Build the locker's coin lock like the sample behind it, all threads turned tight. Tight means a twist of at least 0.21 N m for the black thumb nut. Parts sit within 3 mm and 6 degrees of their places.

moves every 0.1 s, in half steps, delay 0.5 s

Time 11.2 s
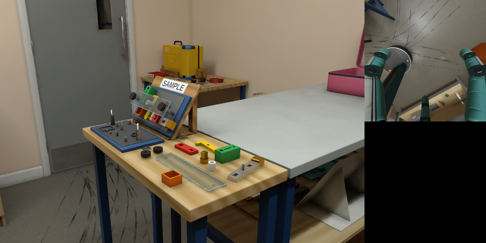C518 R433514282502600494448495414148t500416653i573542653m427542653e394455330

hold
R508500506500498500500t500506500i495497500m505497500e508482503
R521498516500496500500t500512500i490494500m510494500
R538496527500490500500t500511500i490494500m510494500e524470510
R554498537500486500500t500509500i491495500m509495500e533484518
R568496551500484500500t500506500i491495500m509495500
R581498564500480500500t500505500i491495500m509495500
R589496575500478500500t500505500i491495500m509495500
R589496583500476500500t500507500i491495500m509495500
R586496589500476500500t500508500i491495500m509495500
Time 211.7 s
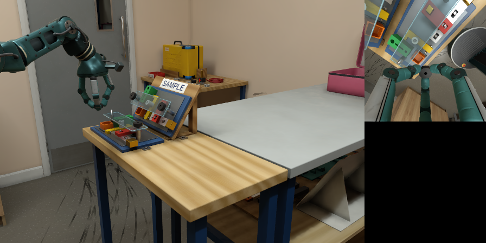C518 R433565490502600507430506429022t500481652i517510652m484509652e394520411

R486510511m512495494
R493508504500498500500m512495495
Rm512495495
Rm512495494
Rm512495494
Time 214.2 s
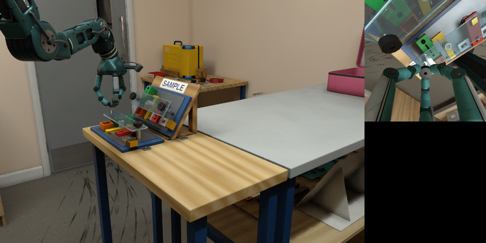C518 R441568509494599491447489416022t500481652i517510652m484509652e413514436

R496504499501500496500i487493493m513496494
R494506497503500494500i487494494m513496495
R496508499503500494500i487494494m513496494
R500508500i487494494m513496494
R501508501t500508497i487494494m513496494
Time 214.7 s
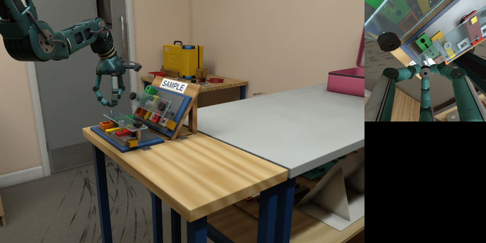C518 R440568508495600492446490416022t500481652i517510652m484509652e413514436

R501510501i487494494m513496494
R500508500i487494494m513496494
R499508499i487494493m513496494
R500510497i487494494m513496495
R500512497i487494494m513496495
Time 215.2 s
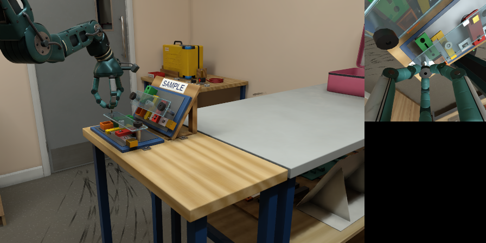C518 R439569508499600493446494416022t500481652i517510652m484509652e412515434

Ri487494494m513496494
R501512499i487494494m513496494
Ri487494494m513496494
Ri487494494m513496494
Ri487494494m513496495
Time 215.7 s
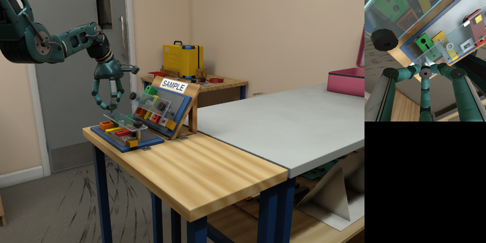C518 R439571508499600494446494416022t500481652i517510652m484509652e412515434

R500508497i487494494m513496495
R500504497i487494494m513496495
R499500499i487494494m513496494
R499498499i487494494m513496494
R500498497i487494494m513496494
Ri487494494m513496494
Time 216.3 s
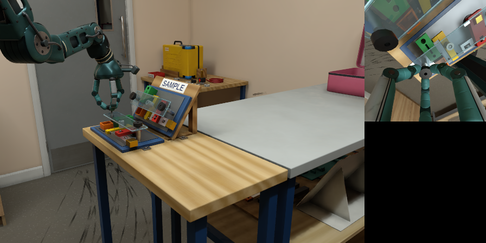C518 R439571508499600494446494416021t500481652i517510652m484509652e412515434

Ri487494494m513496495
Ri487494494m513496495
Ri487494494m513496495
Ri487494494m513496494
Ri487493494m513496494
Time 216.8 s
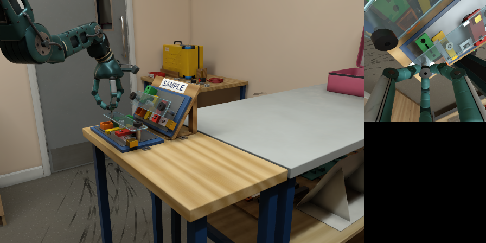C518 R439570508499600493446494416022t500481652i517510652m484509652e411515434

R501500501501500501500i487493494m513496494
Ri486493494m513496494
R503500503501500504500i486493493m513497494
Ri487493493m513497494
R503500500i487494494m513497494
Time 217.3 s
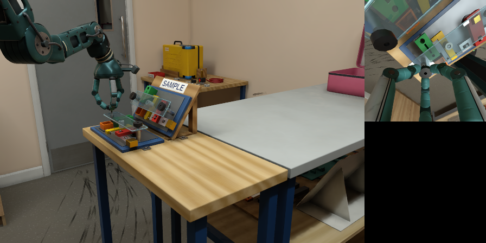C518 R439570508499600493446494416022t500481652i517510652m484509652e412515434

R501504501501500501500i487494494m513497494
R500506500i487494494m513497494
R500508500i487494494m513497495
R500508500i487494494m513497495
R500508500i487494494m513497495
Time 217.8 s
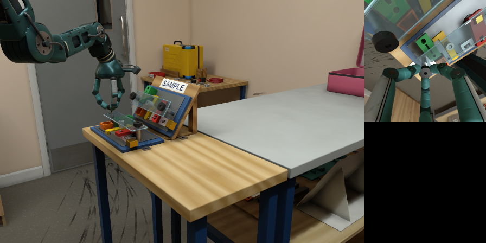C518 R440570509497600494446493416022t500481652i517510652m484509652e412515434

R500506500i487493493m513497494
Ri487494494m513497494
Ri487494494m513497494
Ri487494494m513497494
R500502500500502500500i486493493m514496494
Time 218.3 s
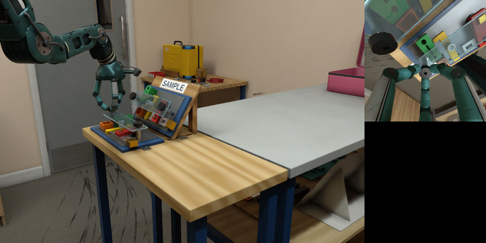C518 R440572509496600495446493416022t500481652i517510652m484509652e412515434

R500500500496514501500t500509496i486493493m514496494
R503500500493530504500i486493493m515496493
R503498500496554504500i485493492m515496493
R503498497499576501500i485493492m515496493
R503498497499594501500i486493493m515496494
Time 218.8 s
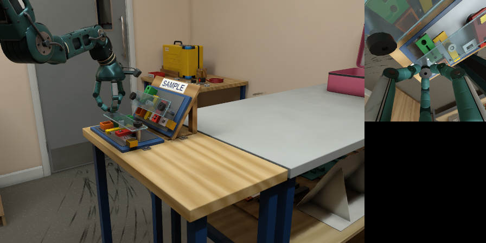C518 R440572509496600495446493416022t500481652i517510652m484509652e412515434

R503498497499606501500i485493492m515496493
R501498496499612499500i485493492m515496493
R500498497499614499500i485493492m515496493
R500498497500614500500i485493492m515496493
R500498497500614500500i486493493m515496493
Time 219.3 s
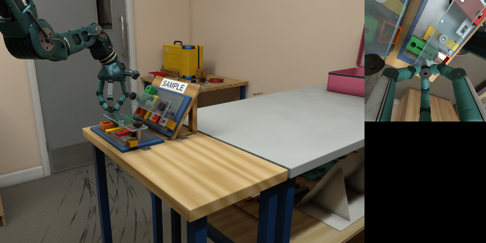C518 R440572508491599495415489448022t500481652i516509652m484510652e412513438

R499498499500614500500i486493493m515496493
R500498500500614500500i486493493m515496493
R500498500499614501500i485493492m515496493
R500498500499614501500i486493493m515496493
R500498500500614500500i486493493m515496493
